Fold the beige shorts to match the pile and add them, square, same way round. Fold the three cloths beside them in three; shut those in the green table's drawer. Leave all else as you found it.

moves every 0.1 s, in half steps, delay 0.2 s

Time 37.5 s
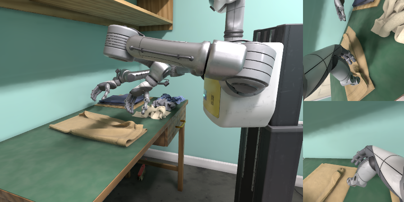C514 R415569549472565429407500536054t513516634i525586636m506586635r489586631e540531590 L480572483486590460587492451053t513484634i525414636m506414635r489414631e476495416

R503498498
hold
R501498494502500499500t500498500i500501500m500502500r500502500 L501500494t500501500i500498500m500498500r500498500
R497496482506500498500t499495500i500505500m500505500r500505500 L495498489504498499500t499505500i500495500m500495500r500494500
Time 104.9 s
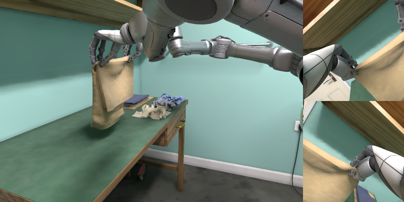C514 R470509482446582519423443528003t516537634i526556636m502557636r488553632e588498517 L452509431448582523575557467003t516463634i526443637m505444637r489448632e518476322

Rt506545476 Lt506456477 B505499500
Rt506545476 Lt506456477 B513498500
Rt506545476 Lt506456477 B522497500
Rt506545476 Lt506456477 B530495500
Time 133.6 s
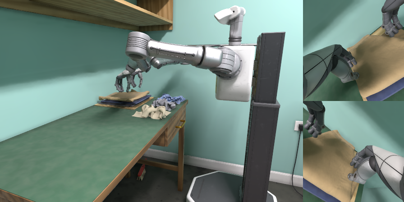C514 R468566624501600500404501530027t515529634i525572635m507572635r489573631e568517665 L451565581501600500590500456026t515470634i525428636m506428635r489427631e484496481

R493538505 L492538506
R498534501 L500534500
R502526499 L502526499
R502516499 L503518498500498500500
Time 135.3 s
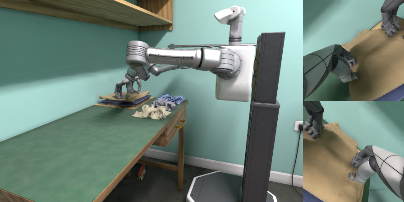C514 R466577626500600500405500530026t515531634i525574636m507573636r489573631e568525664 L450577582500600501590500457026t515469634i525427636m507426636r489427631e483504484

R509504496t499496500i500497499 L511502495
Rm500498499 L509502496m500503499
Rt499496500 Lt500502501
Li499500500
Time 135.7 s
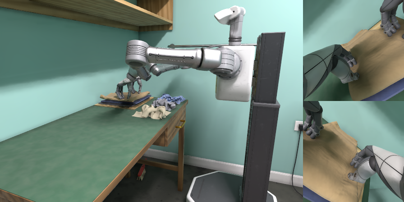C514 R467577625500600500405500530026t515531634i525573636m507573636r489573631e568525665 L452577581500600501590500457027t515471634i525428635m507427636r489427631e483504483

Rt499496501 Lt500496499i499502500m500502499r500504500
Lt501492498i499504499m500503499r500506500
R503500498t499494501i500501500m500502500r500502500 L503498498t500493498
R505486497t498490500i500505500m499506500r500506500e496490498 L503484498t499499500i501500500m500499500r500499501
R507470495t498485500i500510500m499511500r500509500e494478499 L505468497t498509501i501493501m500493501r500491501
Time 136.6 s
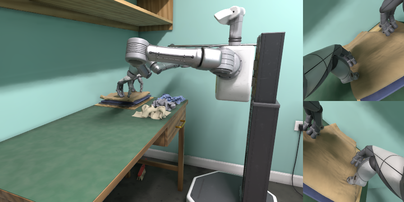C514 R468573624500600500405500530049t513516634i525581635m506582635r489581632e569521666 L453572580500600500590500457033t515473634i525424635m507423636r489425632e484500481

R536454457500496500500e501478502 L531454456500506500500
R540462452500496500500 L533462453500506500500
R542472448t500501500 L536472450499506498500
R542476448499496498500 L538478449499506498500
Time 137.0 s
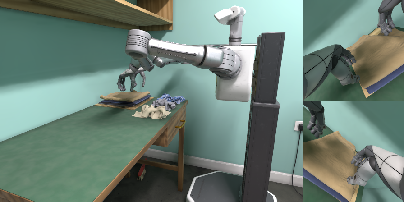C514 R474561618500600500404500527046t513519634i525581635m507582635r489582632e570515667 L458561574500600501588501453044t514479634i525419635m507419635r489418632e486493473

R544482447 L538482446
R545486446e491488494 L538486446500504500500e515486452
R543490450500498500500 L536490450
R538492456 L533494457499504498500
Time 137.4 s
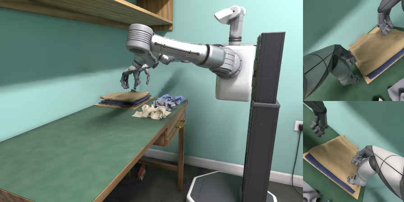C514 R482556608500600500403500525045t514520634i525581635m507582635r489582632e569513666 L465556564500600501587500450044t514479634i525419635m507419635r489418632e488489461

R530496466 L526498467
R522498475499498498500 L517498476
R512500486 L510498486
hold
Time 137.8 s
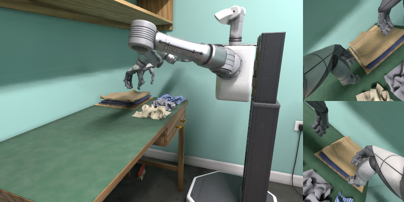C514 R490555599499600500403499524045t514520634i525581635m507582635r489582632e568511665 L472555555500600501585500448044t514479634i525419635m507419635r489418632e491487452

hold
hold
hold
hold
B494504500
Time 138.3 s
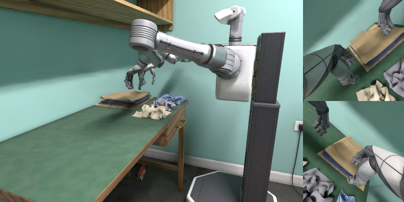C514 R491555597500600499403500523045t514520634i525581635m507582635r489582632e568511665 L473555553501600500585500448044t514479634i525419635m507419635r489418632e492487451

B485512500
B473521499
B463528499
R503494490503500500500 B455533500
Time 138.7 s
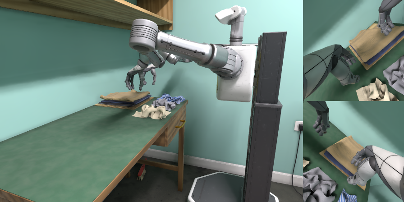C514 R493556594500600499403501523045t514520634i525581635m507582635r489582632e569511662 L475555550501600500585499448044t514479634i525419635m507419635r489418632e493487448

B450538500
B448540500
B448539499
B451537500
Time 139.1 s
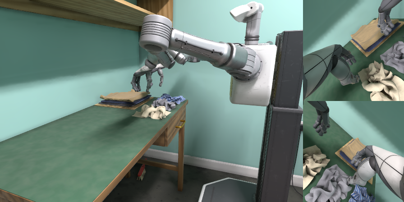C514 R505555573500600500403500524045t514520634i525581635m507582635r489582632e580511643 L487555529500600500585500448044t514479634i525419635m507419635r489418632e504487429

B457533500
R502500503 B465527500
B475519499
B486511500
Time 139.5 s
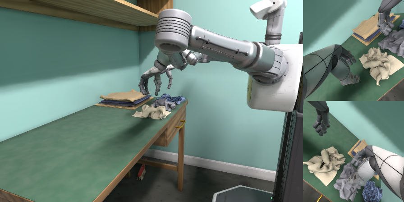C514 R517555551500600500403500524045t514520634i525581635m507582635r489582632e592511621 L499555507500600501585500448044t514479634i525419635m507419635r489418632e516487408

L502500506
hold
hold
hold
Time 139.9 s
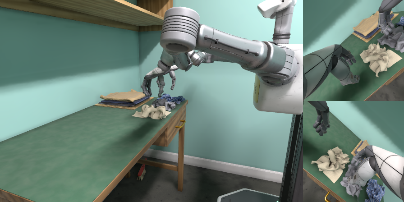C514 R520555546500600500403500524045t514520634i525581635m507582635r489582632e596511614 L501555502501600500585500448044t514479634i525419635m507419635r489418632e520487400

hold
hold
hold
hold
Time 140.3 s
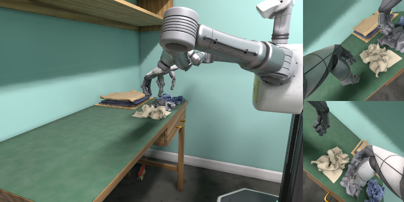C514 R520555546500600500403500524045t514520634i525581635m507582635r489582632e596511614 L502555502501600500585500448044t514479634i525419635m507419635r489418632e520487400

R502508499500498500500t501504500i500497500m500497500r500496500 L507506503t500497500i500504500m500503500r500504500
R501516494500494500500t501505500i500495500m500495500r500495500 L511516505502502499500t500496500i499503500m500501500
R500528493500492500500t501505500r500495500 L516528508502504499500t501485498i499508499m500504500
R497536492501490502500t501505500i500495500m500495500r500495500 L517536510502504499500t500499500i500501500m500502500
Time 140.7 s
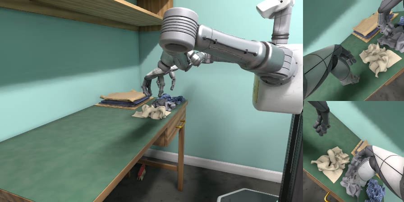C514 R520556546500600500403500523042t514522634i525580635m507580635r489580632e596511614 L502556503501600500585500448041t514478634i525421635m507420635r489420632e520487400

R497542492500490503500t500504499i500498500m500499500r500497500 L518540512503504498500t500494499i500505499m500503499
R497542492500488503500t501515496i499492498m500496499 L518540512503504498500t499506501i500498500m500500501
R497540492498488501500t500500499i500499500m499500500 L517540510504506499500m500500501
R498542494500488500500t500506499i500496500m500498500 L515542511504506499500i500497501
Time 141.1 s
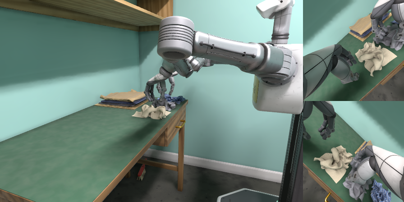C514 R519564544499600500401499516031t515528634i525574635m507575635r489575631e596517614 L505563505502600502584499445031t515471633i525426635m507423635r489422632e518492402

R500544493501488502500t499493502i500503501m500500501 L511544509503504498500e491532509
R500544493500488503500t499501501i500499500m500499500 L511542509503504498500e493528515
R499542496498490501500t499495501i500503500 L510542510
R500542497498492501500 L509544509502502499500
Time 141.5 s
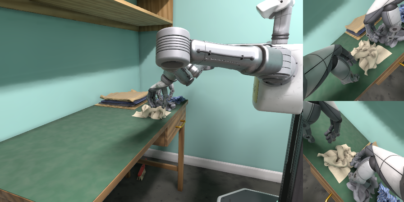C514 R518573543499600501400499507025t515531633i525572635m507574635r489575631e597523614 L507572507503600504582500442037t514476634i525423636m507423636r489422632e516499403

R502544496e503528498 L506544508502502499500
R502544496e498524494 L505542507
R500538497e497524492 L505538507
R500534497 L503534505
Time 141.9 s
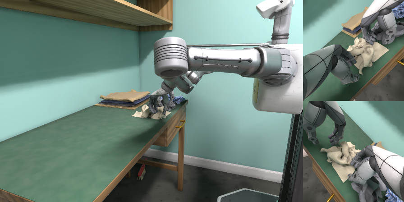C514 R518582542498600500400498502030t515528634i525574635m506573635r489575631e598529614 L509582509504600505581500441037t514476634i525423636m507423636r489422632e515506406

R500526497 L505526504
R502520499 L504520502
hold
hold
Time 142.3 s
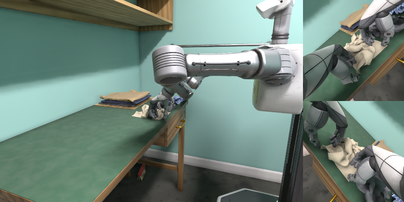C514 R517589542498600499400498502030t515528634i525574635m506573635r489575631e598534613 L509588510504600505581500441037t514476634i525423636m507423636r489422632e514512407

hold
Ri500499501
Rt500501500m500499500r500498500 Lt500498500i500503500m500502500r500502500
R500502500501500502500t501504500i500496500m500496500r500495500 L500500503t501495501i500506500m500506500r500505500
R498504501501500504500i500494500r500495500 L498500504t501495500i500506500r500506500
R497504500501500504500m500496500r500495500 Lt501495500i500506500m500506500r500506500
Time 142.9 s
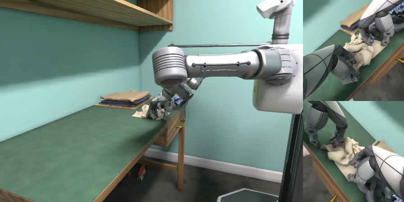C514 R517589542498600499400498502029t515528634i525574636m506573635r489574631e598535613 L509589510504600505581500441036t514475634i525423636m507423636r489423632e514513408

R496504501t500499500i500494500m500496500r500495500 L502500503t501495500i500506500m500506500r500506500
R493504500i500494499m500496500r500495500 Li500506500m500506500r500506500
R493504500i500494499m500496500r500494500 L502500503t501496500i500506500m500506500r500506500
R496504501i500494500m500496500r500494500 Lt501495500i500506500m500505500r500506500
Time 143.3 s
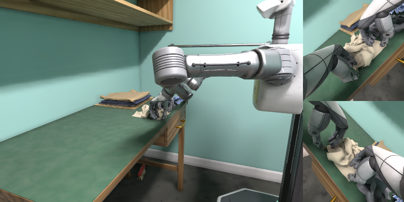C514 R517589542496600500400496502024t515528634i525568636m506568635r489568632e598535613 L509589511504600505581500441022t515469634i525431636m507430636r489430632e514513408

R497504502m500496500r500494500 Lt501495500i500507500m500505500r500506500
Ri500495500m500496500r500494500 L501500502t501495500i500507500m500505500r500506500
Ri500494500m500496500r500494500 Lt501495500i500507499m500505500r500506500
Ri500494500m500496500r500494500 Lt501495500i500507499m500505500r500506500
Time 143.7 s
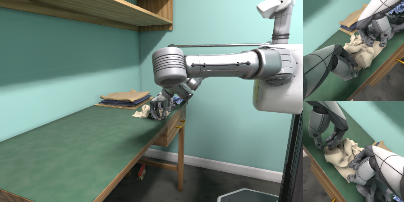C514 R515589542496600500400496502021t514525634i525561636m506563635r489560632e598535612 L509589512504600505581500441010t516464634i525439636m507436635r489438632e514513409

Ri500494499m500495500r500495500 Lt501495500i500506499m500505500r500506500
Ri500495499m500495500 Lt501494500m500506500r500505499
Rm500495500 Lt501493500m500506500
Rm500495500 Lt501492500m500505500
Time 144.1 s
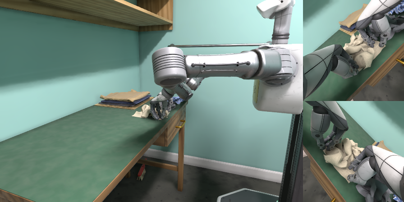C514 R515589542496600500400496502015t514525634i525554636m506558635r489553632e598535612 L509589512504600505581500441000t517460635i525445636m507442636r489445632e514513409

R500504500t502513498i499497499m500499499 Lt502488497i498506498m500503499r500501500
Rt503530492i496488495m500495497 Lt504471488i495516493m499507496
Rt506544483i494480490m499491494 Lt506457476i492525488m499512493
Rt505539481i495480488m499489494 Lt507454472i493529484m499513492
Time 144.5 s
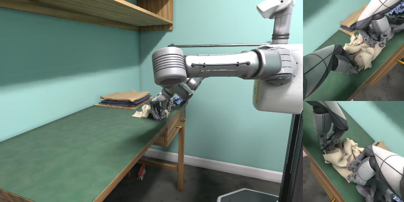C514 R515589542496600500400496502009t515526634i525551635m506552635r489552632e597535612 L509589512504600505581500441000t517457636i526445636m507448636r489448631e514513409

Rt504535481i495478487 Lt506457474
Rt504534482m500493497 Lt505461475i491528485m500505497
Rt504534482i493478487m499492496 Lt505462476m500502499
Rt504534482m499492496 Lt505463476i490529485
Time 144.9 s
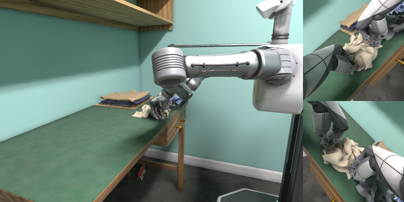C514 R515589542496600500400496502000t518543631i524550634m506547632r489552632e598536612 L509589512504600505581500441000t519447633i527444636m505459629r489449631e514513409

R502496499t504534482 L499494496t505463476
R503492498t504534482 L500490493t505463476
Rt504534481 Lt505463476
Rt504534481i492477487 L500496497t505463476
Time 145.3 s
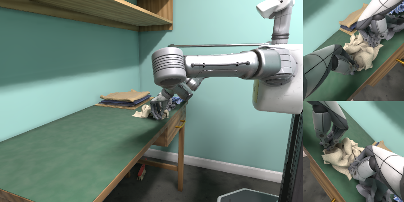C514 R515589542496600500400496502000t518544631i525550634m506546632r489552632e598536612 L509589512504600505581500441000t519447633i527443637m505459629r489449631e514513409

Rt504533481 Lt505463476
Rt504533481 L503498500t505463476
Rt504533481 Lt499507501i498502499m501486506r500496500
Rt504533481 Lt499508501
